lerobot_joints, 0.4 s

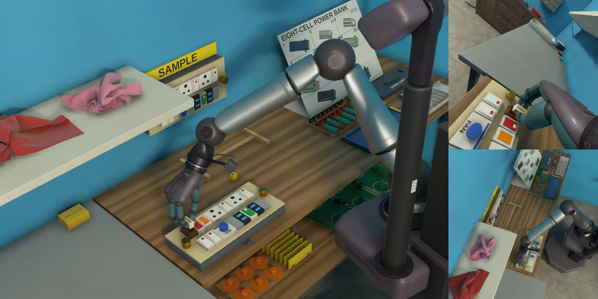R joints -26 39 35 87 13 37 -63, 343 484 84, 0 -1 -100, -23 97 -1, 9, tips 15 35 124, 24 60 125, 6 59 126, -10 43 56, -22 42 51. Torso joints 574. Base. Camera -785 955 1148, 73 -38 -57, -50 -87 -5
{"j1.pos": -25.7, "j2.pos": 39.0, "j3.pos": 34.7, "j4.pos": 87.3, "j5.pos": 13.2, "j6.pos": 36.6, "j7.pos": -62.9, "grip.pos": 10, "thumb_x.pos": 15.2, "thumb_y.pos": 35.2, "thumb_z.pos": 124.5, "index_x.pos": 23.7, "index_y.pos": 59.8, "index_z.pos": 125.3, "middle_x.pos": 6.4, "middle_y.pos": 59.0, "middle_z.pos": 125.8, "ring_x.pos": -10.1, "ring_y.pos": 43.2, "ring_z.pos": 55.8, "little_x.pos": -22.0, "little_y.pos": 41.8, "little_z.pos": 50.8, "t1.pos": 573.9, "forward.pos": 0.0, "left.pos": 0.0, "turn_left.pos": 0.0}

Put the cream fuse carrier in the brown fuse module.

{"j1.pos": -22.7, "j2.pos": 40.1, "j3.pos": 37.5, "j4.pos": 88.6, "j5.pos": 14.2, "j6.pos": 34.7, "j7.pos": -67.6, "grip.pos": 0, "thumb_x.pos": 16.2, "thumb_y.pos": 50.1, "thumb_z.pos": 119.5, "index_x.pos": 22.6, "index_y.pos": 53.7, "index_z.pos": 123.0, "middle_x.pos": 5.5, "middle_y.pos": 50.9, "middle_z.pos": 122.1, "ring_x.pos": -10.4, "ring_y.pos": 42.6, "ring_z.pos": 56.0, "little_x.pos": -21.2, "little_y.pos": 40.9, "little_z.pos": 51.5, "t1.pos": 573.9, "forward.pos": 0.0, "left.pos": 0.0, "turn_left.pos": 0.0}
